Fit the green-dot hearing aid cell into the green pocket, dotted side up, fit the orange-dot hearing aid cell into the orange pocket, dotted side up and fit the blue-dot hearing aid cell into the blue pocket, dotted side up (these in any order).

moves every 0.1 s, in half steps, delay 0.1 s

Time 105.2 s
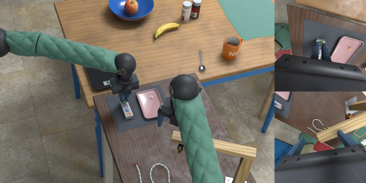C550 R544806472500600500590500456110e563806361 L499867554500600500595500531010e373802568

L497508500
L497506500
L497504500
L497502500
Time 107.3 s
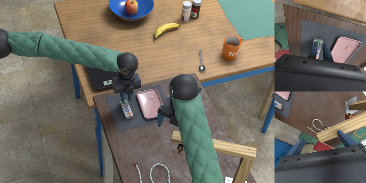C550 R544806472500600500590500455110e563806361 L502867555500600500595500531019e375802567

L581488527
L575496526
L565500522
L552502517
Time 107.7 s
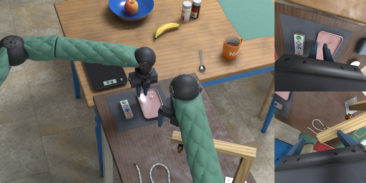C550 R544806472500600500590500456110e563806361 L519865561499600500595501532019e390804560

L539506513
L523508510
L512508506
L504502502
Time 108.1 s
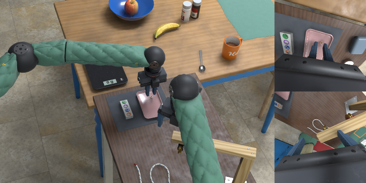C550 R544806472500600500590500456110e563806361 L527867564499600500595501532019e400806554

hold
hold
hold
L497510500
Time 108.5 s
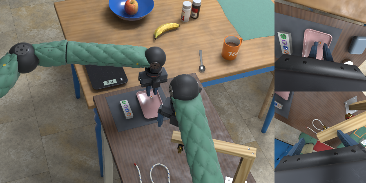C550 R544806472500600500590500455110e563806361 L528867564500600500595500531019e400807554

L497522500
L497522500
L499512498
L497502497
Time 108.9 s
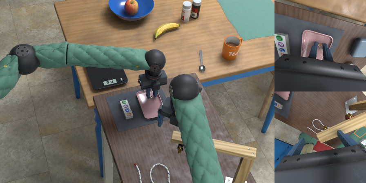C550 R544806472500600500590500456110e563806361 L528872564500600500595500531019e401809554

hold
hold
hold
L497498500500500500488
hold
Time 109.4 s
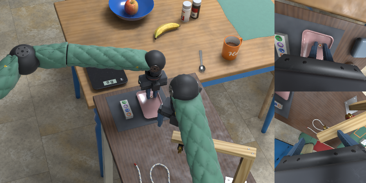C550 R544806472500600500590500456110e563806361 L528872564500600500595500532019e401809554

hold
hold
hold
hold
L490482490
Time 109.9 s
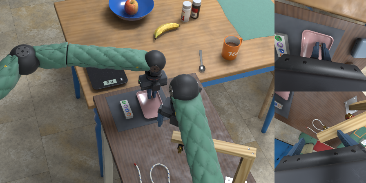C550 R544806472500600500590500456110e563806361 L528872564500600500595500531010e401809554

L479468481
L460462460499498498490
L442468441
L436478434500500500500e461482522
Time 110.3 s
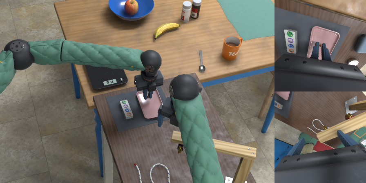C550 R544806472500600500590500456110e563806361 L522867558500600500595500532010e396806557

L439488434e467486516
L446496440
L454498450
L462500459
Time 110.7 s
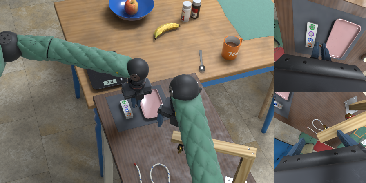C550 R544806472500600500590500455110e563806361 L510865544500600501595499532010e385801562

L468504467
L478506476
L487506487
L493502495
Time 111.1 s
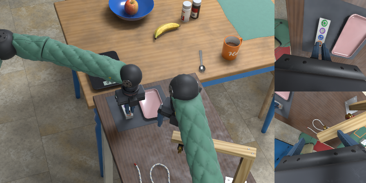C550 R544806472500600500590500456110e563806362 L504867538500600500595500532010e381800564

hold
hold
L497502500
L496508498
L496510498
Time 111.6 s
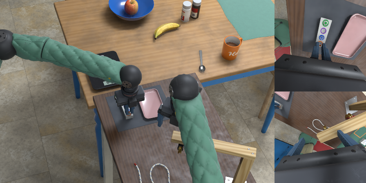C550 R544806472500600500590500456110e563806361 L504867538500600500595500532010e380801565

L497506500
L497504500
L497502500
hold
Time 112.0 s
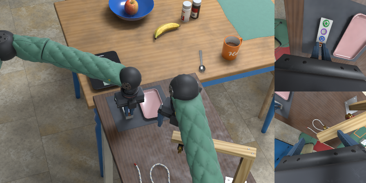C550 R544806472500600500590500456110e563806361 L504870538500600500595500532010e380802565

hold
L497498500500500500510
L497498500500500500509
hold
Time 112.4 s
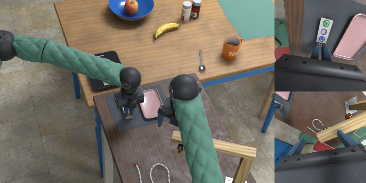C550 R544806472500600500590500455110e563806361 L504870538500600500595500532010e380802565

hold
hold
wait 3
L497484500500500500540
L497466503500500500540
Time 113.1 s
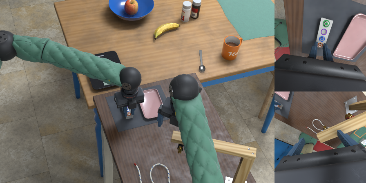C550 R544806472500600500590500456110e563806361 L504870538500600500595500532019e380802565

L495442509500500500540
L490428519500500500521
L486430530
L485446535
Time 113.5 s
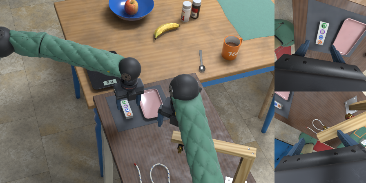C550 R544806472500600500590500456110e563806361 L503858541500600500595500532070e378797565

L488464530
L489480522
L494490512
L497494503
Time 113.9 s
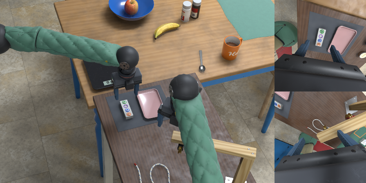C550 R544806472500600500590500455110e563806361 L501851548500600500595500532070e375794565

hold
hold
hold
hold
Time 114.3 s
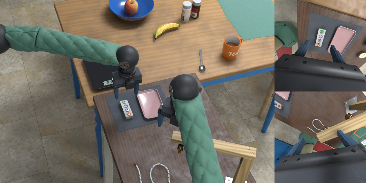C550 R544806472500600500590500456110e563806361 L501851548500600500595500532070e375794566

hold
hold
hold
hold
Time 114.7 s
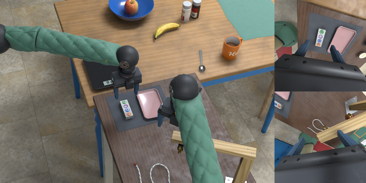C550 R544806472500600500590500456110e563806361 L501851548500600500595500532070e375794566

done
